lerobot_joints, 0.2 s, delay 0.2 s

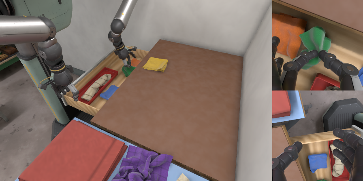R joints 105 44 -118 143 -71 -7 9, 324 -195 901, -1 -1 -100, -100 7 1, 60, tips 0 -39 145, 23 38 147, 0 38 147, -23 38 146. L joints 88 41 -130 129 -72 -42 -74, 367 281 782, 24 24 -94, 31 -94 -16, 0, tips 0 11 145, 23 -78 145, 0 -7 147, -23 -78 145. Torso joints 738. Base. Camera 844 -506 1429, -34 63 -70, 89 46 -2
{"right_j1.pos": 105.0, "right_j2.pos": 44.1, "right_j3.pos": -118.3, "right_j4.pos": 142.6, "right_j5.pos": -71.0, "right_j6.pos": -7.0, "right_j7.pos": 8.8, "right_grip.pos": 47, "right_thumb_x.pos": 0.0, "right_thumb_y.pos": -39.4, "right_thumb_z.pos": 144.5, "right_index_x.pos": 23.0, "right_index_y.pos": 37.8, "right_index_z.pos": 146.6, "right_middle_x.pos": 0.0, "right_middle_y.pos": 37.8, "right_middle_z.pos": 146.8, "right_ring_x.pos": -23.0, "right_ring_y.pos": 37.9, "right_ring_z.pos": 146.5, "left_j1.pos": 87.7, "left_j2.pos": 41.1, "left_j3.pos": -130.0, "left_j4.pos": 129.1, "left_j5.pos": -72.0, "left_j6.pos": -41.6, "left_j7.pos": -73.6, "left_grip.pos": 0, "left_thumb_x.pos": 0.0, "left_thumb_y.pos": 10.8, "left_thumb_z.pos": 144.7, "left_index_x.pos": 23.0, "left_index_y.pos": -77.8, "left_index_z.pos": 145.2, "left_middle_x.pos": 0.0, "left_middle_y.pos": -6.6, "left_middle_z.pos": 147.5, "left_ring_x.pos": -23.0, "left_ring_y.pos": -77.7, "left_ring_z.pos": 144.9, "t1.pos": 738.4, "forward.pos": 0.0, "left.pos": 0.0, "turn_left.pos": 0.0}

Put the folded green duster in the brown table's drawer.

{"right_j1.pos": 105.0, "right_j2.pos": 44.1, "right_j3.pos": -118.3, "right_j4.pos": 142.6, "right_j5.pos": -71.0, "right_j6.pos": -7.0, "right_j7.pos": 8.8, "right_grip.pos": 48, "right_thumb_x.pos": 0.0, "right_thumb_y.pos": -39.8, "right_thumb_z.pos": 144.6, "right_index_x.pos": 23.0, "right_index_y.pos": 37.7, "right_index_z.pos": 146.6, "right_middle_x.pos": 0.0, "right_middle_y.pos": 38.2, "right_middle_z.pos": 146.9, "right_ring_x.pos": -23.0, "right_ring_y.pos": 37.7, "right_ring_z.pos": 146.5, "left_j1.pos": 82.6, "left_j2.pos": 30.4, "left_j3.pos": -129.7, "left_j4.pos": 124.7, "left_j5.pos": -76.8, "left_j6.pos": -43.5, "left_j7.pos": -63.3, "left_grip.pos": 0, "left_thumb_x.pos": 0.0, "left_thumb_y.pos": -4.3, "left_thumb_z.pos": 138.0, "left_index_x.pos": 23.0, "left_index_y.pos": -77.1, "left_index_z.pos": 145.2, "left_middle_x.pos": 0.0, "left_middle_y.pos": 18.4, "left_middle_z.pos": 133.5, "left_ring_x.pos": -23.0, "left_ring_y.pos": -77.8, "left_ring_z.pos": 144.8, "t1.pos": 738.3, "forward.pos": 0.0, "left.pos": 0.0, "turn_left.pos": 0.0}
